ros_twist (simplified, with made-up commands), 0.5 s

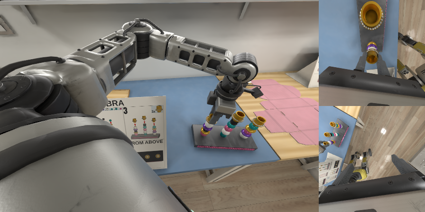R 346 -312 523, 0 0 -100, 0 -100 0, 110. L 431 90 160, 0 0 -100, -89 -45 0, 28. Base. Head 44 48. Camera 97 55 517, 48 47 -74, 70 -72 0

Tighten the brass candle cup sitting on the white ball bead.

right_twist: {linear: {x: 0.000, y: 0.000, z: 0.000}, angular: {x: 0.00, y: 0.00, z: 0.00}}
right_gripper: {position: 0.110}
left_twist: {linear: {x: 0.000, y: 0.001, z: 0.000}, angular: {x: 0.00, y: 0.00, z: -1.94}}
left_gripper: {position: 0.018}
cmd_vel: {linear: {x: 0.000, y: 0.000}, angular: {z: 0.000}}
head: {pan: 0.00, tilt: 0.00}
